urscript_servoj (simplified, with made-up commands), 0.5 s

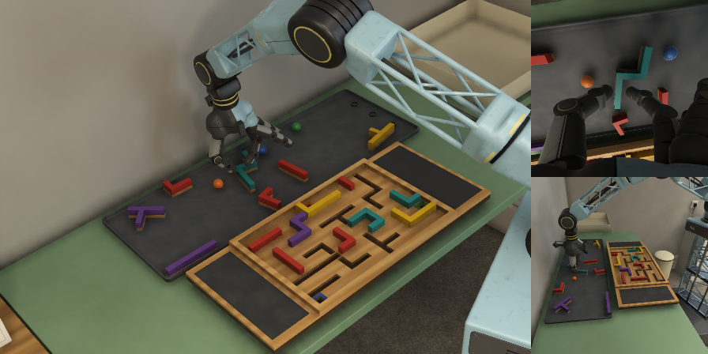R joints 4 62 -20 68 16 54 98, 861 -232 60, -5 -7 -100, -52 -85 9, 21, tips 0 -23 176, 30 124 157, 0 21 178, -30 124 157. Torso joints 547. Base. Camera -21 1083 1231, 42 -67 -61, -88 -48 -7
servoj([0.0707, 1.0900, -0.3431, 1.1901, 0.2723, 0.9394, 1.7169])
rq_move(220)
set_thumb([0.000, -0.023, 0.176])
set_index([0.030, 0.124, 0.157])
set_middle([0.000, 0.021, 0.178])
set_ring([-0.030, 0.124, 0.157])
set_torso([0.547])
set_base([0.000, 0.000, 0.0000])

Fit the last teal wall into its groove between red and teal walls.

servoj([0.0744, 1.1204, -0.3401, 1.1819, 0.2801, 0.9182, 1.7227])
rq_move(236)
set_thumb([0.000, -0.018, 0.176])
set_middle([0.000, 0.016, 0.178])
set_base([0.000, 0.000, -0.0004])
